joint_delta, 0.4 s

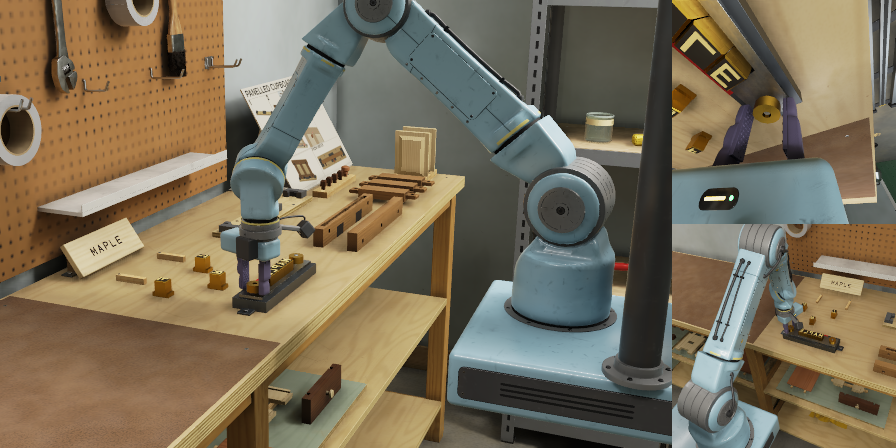R joints 5 44 14 110 -29 34 -58, 544 40 40, -1 0 -100, -95 32 0, 35. Torso joints 538. Base. Camera -49 1279 551, 33 -90 -28, -94 -35 1

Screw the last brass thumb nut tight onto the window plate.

R611524628499335542069500 B500500500
